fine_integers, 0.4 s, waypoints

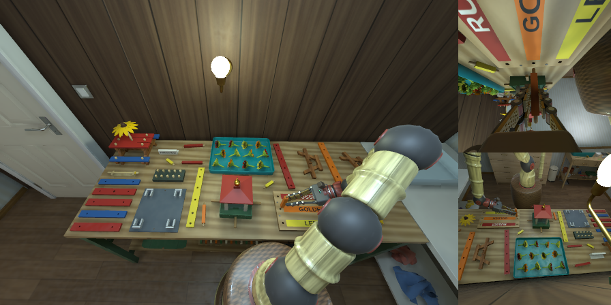R 314 -266 113, 32 80 -51, -93 37 0, 17. Base. Camera 47 156 924, 63 -23 -74, -35 -94 0
31408,-26612,11316,-12332,18039,7004,1696,0,0,0

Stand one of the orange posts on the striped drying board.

31322,-26564,10486,-12344,18059,7008,682,-2,0,-1
